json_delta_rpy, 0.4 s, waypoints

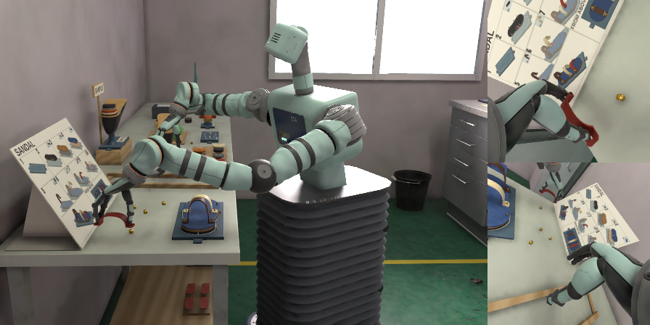R 470 -233 152, 0 0 -100, 95 30 0, 71, tips 13 -3 104, 18 81 105, 3 81 106. L 740 110 68, 15 20 -97, -80 60 0, 71, tips 12 0 104, 17 -84 106, 3 -82 105. Base. Camera 1001 1307 548, -45 -85 -27, -88 47 1

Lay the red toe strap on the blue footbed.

{"right": {"position": {"x": 0.1, "y": 0.0, "z": -0.1}, "index": {"index_x": 0.0, "index_y": 0.2, "index_z": 0.0}, "middle": {"middle_x": 0.0, "middle_y": 0.2, "middle_z": 0.0}}, "left": {"position": {"x": -109.3, "y": -91.8, "z": 7.1}, "rotation": {"roll": 0.0, "pitch": 0.0, "yaw": 0.9}, "grip": 0.69, "thumb": {"thumb_x": -0.4, "thumb_y": -2.8, "thumb_z": 0.2}, "index": {"index_x": 0.0, "index_y": -0.9, "index_z": 0.2}, "middle": {"middle_x": 0.1, "middle_y": 2.9, "middle_z": 0.1}}, "base": {"forward": -0.1, "left": 0.0, "turn_left": 0.0}}
